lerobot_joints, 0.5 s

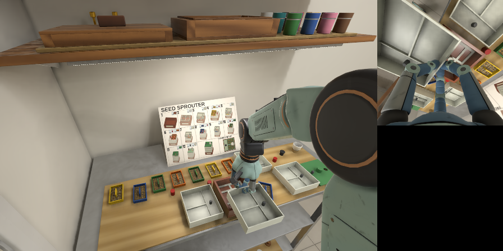R joints 15 11 112 1 50 -17, 384 -114 119, -6 -2 -100, 100 3 -6, 0, tips 0 -9 146, 4 4 145, -5 3 146. Torso joints 235. Base. Head -16 34. Camera 60 186 662, 80 -23 -56, -28 -96 0
{"j1.pos": 15.1, "j2.pos": 11.2, "j3.pos": 112.2, "j4.pos": 0.7, "j5.pos": 50.3, "j6.pos": -17.4, "grip.pos": 0, "thumb_x.pos": 0.0, "thumb_y.pos": -9.5, "thumb_z.pos": 145.6, "index_x.pos": 4.2, "index_y.pos": 3.6, "index_z.pos": 145.3, "middle_x.pos": -5.5, "middle_y.pos": 3.4, "middle_z.pos": 145.7, "t1.pos": 235.4, "forward.pos": 0.0, "left.pos": 0.0, "turn_left.pos": 0.0, "pan.pos": -16.0, "tilt.pos": 34.1}

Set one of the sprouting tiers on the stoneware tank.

{"j1.pos": 13.5, "j2.pos": 18.4, "j3.pos": 100.9, "j4.pos": 0.9, "j5.pos": 55.7, "j6.pos": -15.9, "grip.pos": 28, "thumb_x.pos": 0.0, "thumb_y.pos": 18.8, "thumb_z.pos": 125.0, "index_x.pos": -27.4, "index_y.pos": -15.6, "index_z.pos": 112.5, "middle_x.pos": 28.3, "middle_y.pos": -16.0, "middle_z.pos": 111.4, "t1.pos": 235.4, "forward.pos": 0.0, "left.pos": 0.0, "turn_left.pos": 0.0, "pan.pos": -16.0, "tilt.pos": 34.1}
